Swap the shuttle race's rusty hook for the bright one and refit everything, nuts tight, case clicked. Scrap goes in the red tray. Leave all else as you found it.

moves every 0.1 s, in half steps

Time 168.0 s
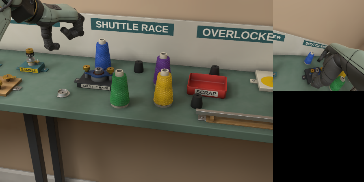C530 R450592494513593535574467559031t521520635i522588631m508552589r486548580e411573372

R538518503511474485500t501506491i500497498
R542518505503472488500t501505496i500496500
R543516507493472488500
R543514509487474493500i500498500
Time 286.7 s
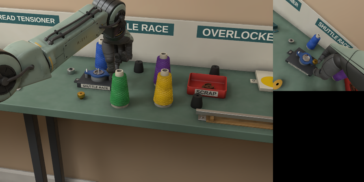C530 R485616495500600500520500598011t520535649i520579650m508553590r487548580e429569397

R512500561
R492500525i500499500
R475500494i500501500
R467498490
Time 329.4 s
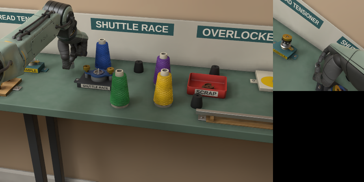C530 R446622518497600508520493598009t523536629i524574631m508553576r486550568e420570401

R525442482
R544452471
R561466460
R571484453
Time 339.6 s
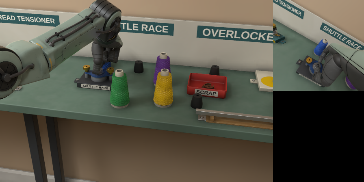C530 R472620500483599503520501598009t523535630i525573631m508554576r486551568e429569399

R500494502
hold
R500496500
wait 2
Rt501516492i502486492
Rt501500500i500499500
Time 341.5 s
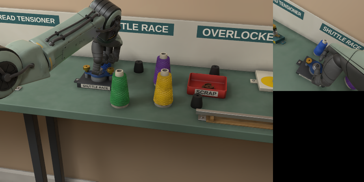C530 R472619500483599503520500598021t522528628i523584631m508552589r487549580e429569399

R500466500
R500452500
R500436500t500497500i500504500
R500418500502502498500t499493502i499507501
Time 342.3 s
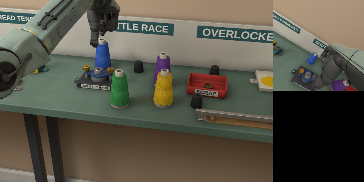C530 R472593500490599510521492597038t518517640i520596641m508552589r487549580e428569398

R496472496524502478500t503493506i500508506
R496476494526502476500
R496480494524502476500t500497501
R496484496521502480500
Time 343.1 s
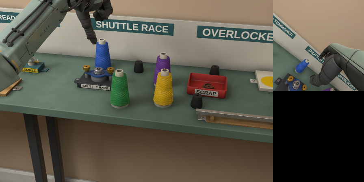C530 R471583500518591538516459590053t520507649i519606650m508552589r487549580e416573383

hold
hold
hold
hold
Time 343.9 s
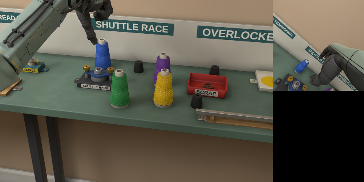C530 R471583500518591538516459590053t520507649i519606650m508552589r487549580e416573383

done
